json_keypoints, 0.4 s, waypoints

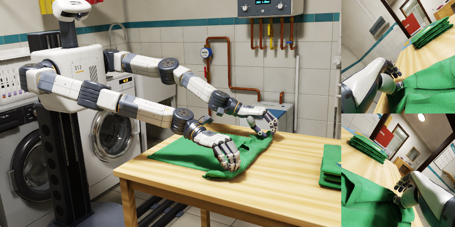R 886 -159 833, 50 -11 -86, 84 -18 51, 16, tips 15 32 124, 22 63 126, 4 64 126, -14 68 123, -29 67 111. L 886 165 834, 50 11 -86, -84 -18 -51, 17, tips 15 -33 124, 21 -65 126, 4 -66 125, -13 -65 123, -30 -68 111. Base. Camera 1318 -1086 1314, -55 79 -28, 83 55 -7
{"right": {"points": [826.3, -145.2, 936.4, 870.8, -155.7, 824.0, 901.1, -162.2, 842.3], "thumb": [14.9, 32.4, 124.0], "index": [22.2, 63.0, 125.7], "middle": [4.2, 63.8, 125.9], "ring": [-14.1, 67.5, 122.7], "little": [-28.9, 67.0, 110.7]}, "left": {"points": [826.8, 152.4, 936.9, 870.7, 161.8, 824.0, 902.2, 168.7, 843.1], "thumb": [15.4, -33.1, 124.3], "index": [21.1, -64.6, 125.8], "middle": [4.0, -66.5, 125.4], "ring": [-13.2, -64.6, 122.9], "little": [-29.6, -67.6, 111.1]}, "base": [0.0, 0.0, 0.000]}

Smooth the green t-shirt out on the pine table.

{"right": {"points": [827.7, -144.1, 933.9, 875.2, -155.0, 819.8, 923.6, -165.1, 858.2], "thumb": [15.0, 17.8, 124.5], "index": [20.5, 75.5, 125.6], "middle": [4.3, 75.6, 125.6], "ring": [-12.9, 76.3, 121.5], "little": [-27.4, 78.3, 109.4]}, "left": {"points": [828.7, 151.3, 934.3, 876.0, 161.7, 820.2, 924.3, 172.1, 858.1], "thumb": [15.0, -17.9, 124.6], "index": [21.1, -76.3, 125.5], "middle": [4.0, -75.7, 125.3], "ring": [-12.1, -76.2, 121.8], "little": [-27.1, -78.0, 108.8]}, "base": [0.0, -0.2, 0.000]}
